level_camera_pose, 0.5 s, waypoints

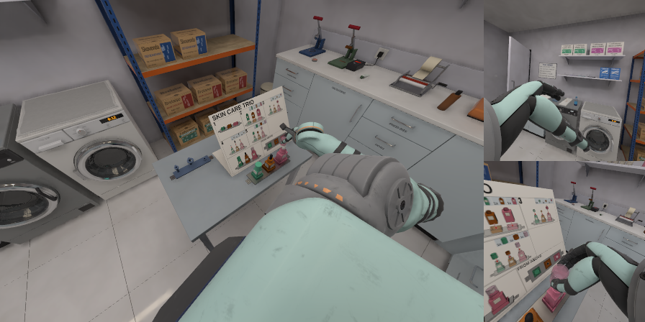R 189 489 513, -42 86 30, 59 1 81, 23, tips 13 21 104, 20 56 105, 5 57 105. L -517 187 -223, -9 46 88, 91 40 -12, 81, tips 13 10 103, 18 -89 104, 3 -89 105. Base. Head -49 51. Camera 658, 0 78 63, 100 0 0
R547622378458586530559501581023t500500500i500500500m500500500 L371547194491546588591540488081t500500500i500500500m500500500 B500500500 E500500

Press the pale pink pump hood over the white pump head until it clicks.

R551628381460586532563501578008t501517495i499491498m500491497
